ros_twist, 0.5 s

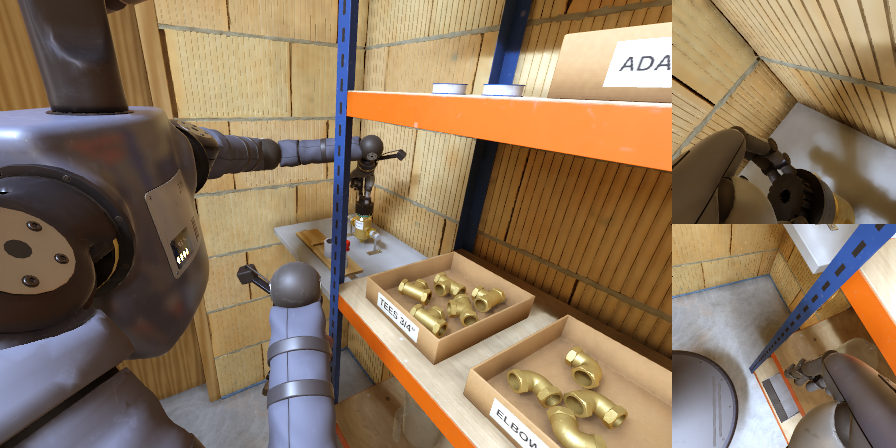R 259 1 902, -32 -21 -92, 55 75 -36, 96, tips 15 -12 123, 21 106 124, 4 106 125, -13 107 122, -28 104 102. L 529 592 1025, 2 0 -100, -1 -100 0, 36, tips 15 -19 124, 25 -70 125, 7 -71 125, -10 -42 56, -22 -41 51. Base. Camera 271 -409 1374, 14 91 -40, 99 -14 3

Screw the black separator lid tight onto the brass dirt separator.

right_twist: {linear: {x: 0.000, y: 0.000, z: 0.000}, angular: {x: 0.00, y: 0.00, z: 0.00}}
right_gripper: {position: 0.096}
right_thumb: {thumb_x: 0.000, thumb_y: 0.000, thumb_z: 0.000}
right_index: {index_x: 0.000, index_y: 0.000, index_z: 0.000}
right_middle: {middle_x: 0.000, middle_y: 0.000, middle_z: 0.000}
right_ring: {ring_x: 0.000, ring_y: 0.000, ring_z: 0.000}
right_little: {little_x: 0.000, little_y: 0.000, little_z: 0.000}
left_twist: {linear: {x: 0.000, y: 0.002, z: -0.031}, angular: {x: 0.00, y: 0.00, z: 0.00}}
left_gripper: {position: 0.021}
left_thumb: {thumb_x: 0.000, thumb_y: 0.000, thumb_z: 0.000}
left_index: {index_x: 0.000, index_y: 0.000, index_z: 0.000}
left_middle: {middle_x: 0.000, middle_y: 0.000, middle_z: 0.000}
left_ring: {ring_x: 0.000, ring_y: 0.000, ring_z: 0.000}
left_little: {little_x: 0.000, little_y: 0.000, little_z: 0.000}
cmd_vel: {linear: {x: 0.000, y: 0.000}, angular: {z: 0.000}}
